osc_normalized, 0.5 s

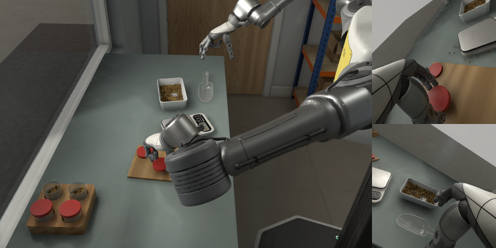R 578 -356 181, -4 10 -99, 96 29 0, 104, tips 9 -10 133, 26 113 134, 7 113 136, -11 43 72. L 598 182 46, 0 0 -100, -92 39 0, 55, tips 13 -14 134, 26 -85 135, 7 -85 135, -11 -43 68. Base. Camera 210 950 863, 29 -74 -61, -93 -36 0

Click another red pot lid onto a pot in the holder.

[0.000, 0.000, 0.000, 0.000, 0.000, 0.000, -1.00, 0.000, 0.000, 0.000, 0.000, 0.000, 0.000, 0.000, 0.000, 0.000, 0.000, 0.000, 0.000, 0.338, 0.317, 0.285, 0.002, 0.015, 0.043, 0.22, 0.000, 0.000, 0.000, 0.000, 0.000, 0.000, 0.000, 0.000, 0.000, 0.000, 0.000, 0.000, 0.000, 0.000, 0.000]
